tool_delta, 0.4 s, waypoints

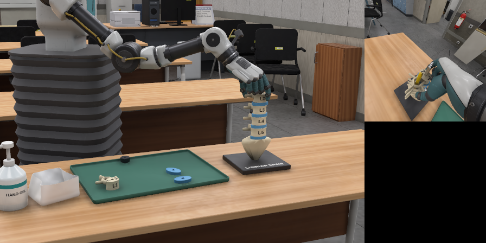R 237 341 1584, 25 93 26, 75 -2 -66, 45, tips 15 5 125, 15 88 125, 6 44 73, -10 41 63, -22 40 56. Base. Camera 575, 0 26 97, 100 -1 0

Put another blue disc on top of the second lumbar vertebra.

R504500482500500500492t500507500i500492500m500500499r500500501l501500502 B500500500
